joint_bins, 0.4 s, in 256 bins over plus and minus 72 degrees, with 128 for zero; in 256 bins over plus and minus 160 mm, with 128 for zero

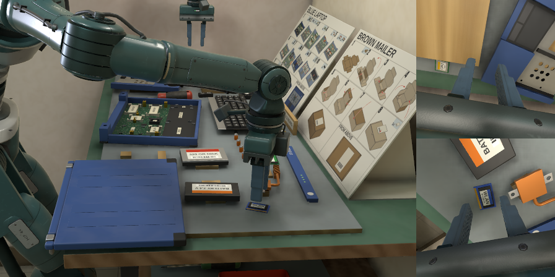R joints 75 73 -88 79 -91 77 41, 447 -510 51, 0 1 -100, 58 82 0, 40. L joints 100 38 -115 52 -72 80 -95, 597 374 135, 0 0 -100, -97 26 0, 30. Torso joints 420. Base. Camera 58 -1324 506, 31 88 -37, 95 -32 3

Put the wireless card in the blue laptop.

124 126 127 125 128 122 127 93 128 128 128 128 128 128 128 70 128 128 128 128
